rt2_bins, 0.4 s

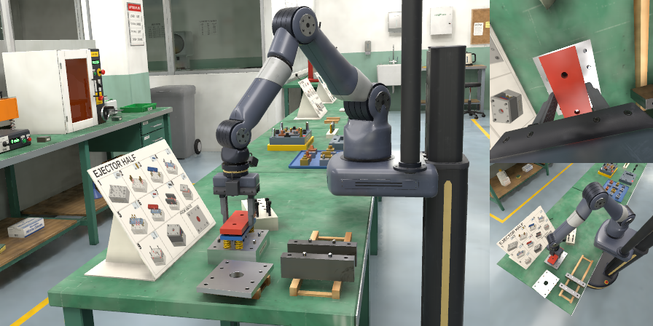R 372 396 92, 0 -1 -100, -100 0 0, 56. Base. Camera 6 1712 531, 25 -95 -21, -97 -24 -5

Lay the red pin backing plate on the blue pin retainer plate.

0 128 128 125 128 128 128 148 128 128 128
